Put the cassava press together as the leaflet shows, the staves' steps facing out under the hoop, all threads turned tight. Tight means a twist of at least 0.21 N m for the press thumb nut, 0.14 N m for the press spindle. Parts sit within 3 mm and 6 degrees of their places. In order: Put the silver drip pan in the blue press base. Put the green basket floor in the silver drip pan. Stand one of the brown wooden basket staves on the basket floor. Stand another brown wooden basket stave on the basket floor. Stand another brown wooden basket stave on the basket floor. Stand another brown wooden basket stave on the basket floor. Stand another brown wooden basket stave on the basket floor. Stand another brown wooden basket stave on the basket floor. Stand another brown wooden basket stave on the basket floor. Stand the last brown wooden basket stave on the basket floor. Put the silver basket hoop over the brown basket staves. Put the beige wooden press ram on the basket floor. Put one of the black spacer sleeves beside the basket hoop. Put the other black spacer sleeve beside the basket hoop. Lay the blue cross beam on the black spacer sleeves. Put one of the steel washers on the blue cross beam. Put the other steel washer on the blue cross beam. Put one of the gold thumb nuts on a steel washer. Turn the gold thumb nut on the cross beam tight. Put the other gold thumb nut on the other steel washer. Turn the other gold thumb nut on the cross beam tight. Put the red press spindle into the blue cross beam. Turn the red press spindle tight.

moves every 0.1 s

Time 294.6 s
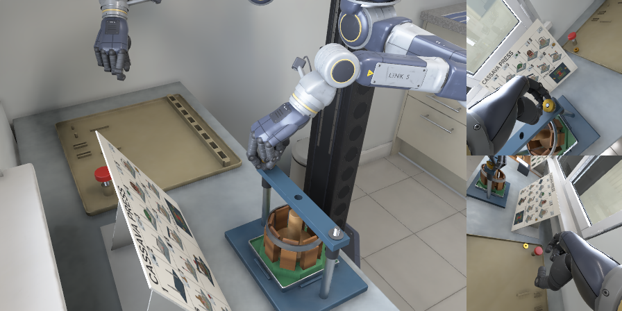C537 R427612490500600500502500400020t516523606i517571608m506543574r490541566l479539560e441576591 L513628424499600500596501526000t502448615i526440624m506443623r490457556l478458551e617589432

Lt515489496m499513494
hold
Lt512489496i497518493m498515493
L506500504t512496499i498514495m500510496r500501501l500500501
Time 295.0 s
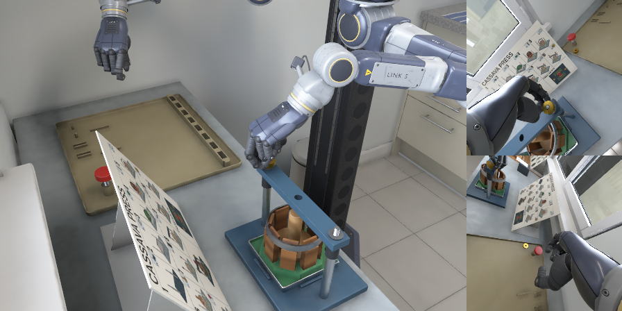C537 R427612491500600500502500400020t516523606i517571608m506543574r490541566l479539560e441576591 L512628424498600500597502526000t503446615i523442625m506442624r490457556l478458551e617589432

L505500504500501498500t510512505i499501498m500499499r500500503l501501503
L505500505t506528508i499490500m500488502r500501506l501502507
Lt505533508i500487500m500485502r500502506l500502505
Lt507536508i500487500m500489501r500501504
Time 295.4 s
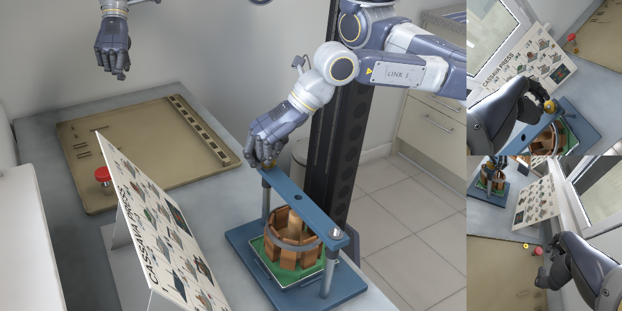C537 R427612490500600500502500400020t516523606i517571608m506543574r490541566l479539560e441575591 L512627423499600499597502525005t504452616i524433625m506432626r490458561l479460556e616588432

Lt510538508i500494500l500500502
Lt513533506i500499500r500500502
R500500500 Lt513519503r500500502
Lt503496501m500501499r500500502l501500501
